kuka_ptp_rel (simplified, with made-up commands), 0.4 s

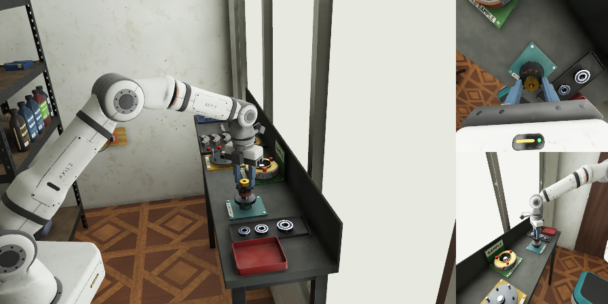R joints -42 44 72 0 64 160, 549 436 106, 0 0 -100, 88 -48 0, 41. Torso joints 504. Camera 635 -608 700, -11 90 -43, 99 10 -5

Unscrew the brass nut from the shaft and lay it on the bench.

PTP_REL {A1 0.09, A2 -0.26, A3 0.39, A4 0.09, A5 -0.32, A6 -0.23}
GRIP(1.1)
